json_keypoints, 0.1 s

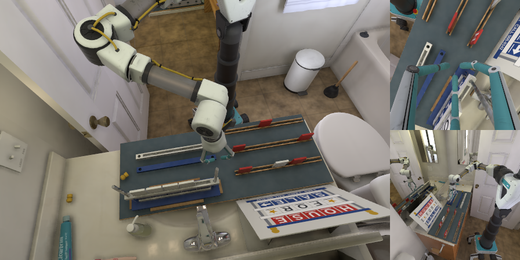R 495 -338 189, 2 13 -99, 96 -29 -2, 27, tips 0 -20 200, 17 10 199, -17 10 199. Base. Camera 737 -507 945, -45 16 -88, 42 90 -5
{"arm": {"points": [492.5, -353.3, 308.4, 472.1, -331.0, 189.8, 517.5, -344.6, 189.0], "thumb": [0.0, -20.2, 199.6], "index": [17.1, 9.8, 199.3], "middle": [-17.5, 10.3, 199.1]}, "base": [0.0, 0.0, 0.000]}

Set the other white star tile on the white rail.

{"arm": {"points": [511.8, -299.1, 284.4, 493.3, -271.9, 166.7, 538.5, -285.3, 165.9], "thumb": [0.0, -20.7, 199.5], "index": [16.6, 9.6, 198.6], "middle": [-17.5, 10.4, 199.1]}, "base": [0.2, 0.1, 0.000]}
